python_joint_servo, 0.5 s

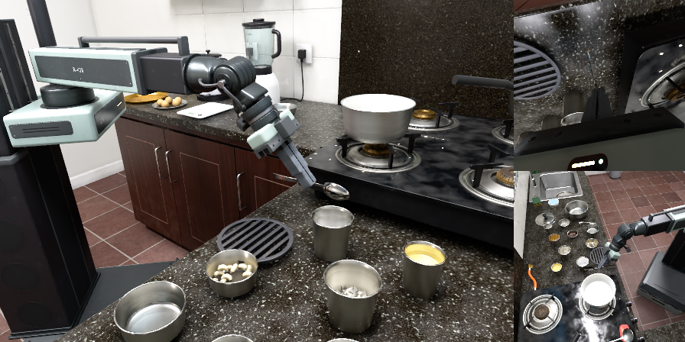R joints 39 110 9 -56 2, 674 -458 95, 52 -25 -82, 64 75 17, 1. Torso joints 645. Camera 527 -1128 429, 6 91 -41, 100 -9 -5
arm.servo_j([0.677, 0.110, 0.157, -0.976, 0.029])
arm.gripper.move(0.001)
torso.move(0.645)

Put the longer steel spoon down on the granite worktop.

arm.servo_j([0.678, 0.107, 0.162, -0.966, 0.025])
arm.gripper.move(0.000)
torso.move(0.587)
